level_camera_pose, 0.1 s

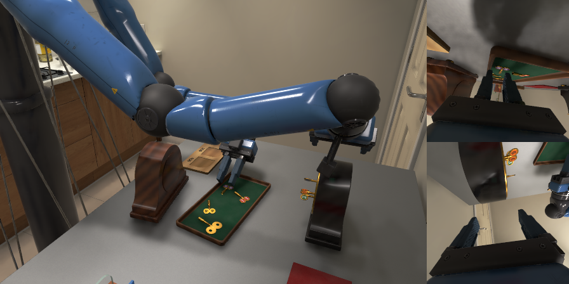R 269 286 590, 30 64 70, -92 0 39, 86. L 38 461 719, -37 62 -69, 88 1 -47, 25. Base. Camera 493, 0 44 90, 100 0 0
R567571398530564570408500539086 L509615430463562431588501453025 B500500500

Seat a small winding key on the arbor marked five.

R568572397530564571408500539086 L509616430464563431588500453024
